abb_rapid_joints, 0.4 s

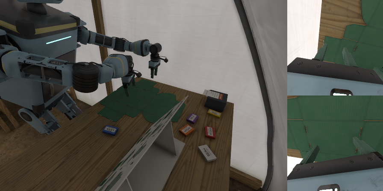R joints 94 -8 -93 74 71 -77 90, 446 148 75, 9 13 -99, -11 -98 -14, 110. L joints 81 41 -57 70 65 -95 1, 581 366 92, 0 1 -100, -35 -94 -1, 50. Torso joints 462. Base. Camera 654 -601 544, -13 82 -56, 99 17 1
T_ROB_R: MoveAbsJ [94.2,-7.6,-92.8,73.9,71.4,-77.1,89.5], vmax, fine, tool0;
T_ROB_R: g_MoveTo 110.0;
T_ROB_L: MoveAbsJ [80.8,41.4,-56.8,70.5,65.3,-94.8,1.1], vmax, fine, tool0;
T_ROB_L: g_MoveTo 50.4;
Set_torso [462.1];
Set_base [0.0,0.0,0.0];

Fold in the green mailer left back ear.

T_ROB_R: MoveAbsJ [97.4,-7.9,-94.9,72.9,78.6,-81.8,98.4], vmax, fine, tool0;
T_ROB_L: MoveAbsJ [80.6,41.4,-56.9,70.3,65.3,-94.7,1.1], vmax, fine, tool0;
Set_base [-0.1,0.1,0.0];
